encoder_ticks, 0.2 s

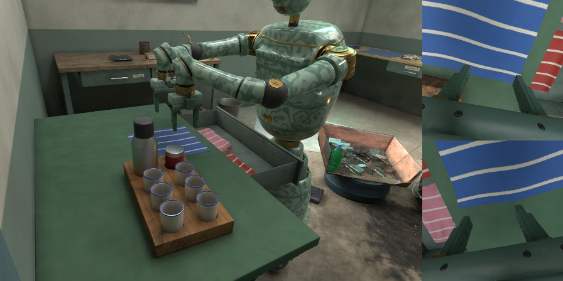R joints 90 21 -75 72 118 -119 0, 597 -124 898, 0 1 -100, 100 1 0, 69. L joints 86 8 -66 65 112 -128 7, 595 59 894, -1 -1 -100, -100 -1 1, 68. Torso joints 251. Base. Camera 967 880 1297, -45 -77 -45, -87 48 6
3074,2285,1197,2872,3386,689,2043,69,3022,2143,1301,2784,3328,589,2126,68,251,0,0,2048

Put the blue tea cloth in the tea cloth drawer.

3073,2289,1199,2874,3386,690,2041,69,3023,2139,1299,2781,3328,588,2128,68,251,1,22,2048
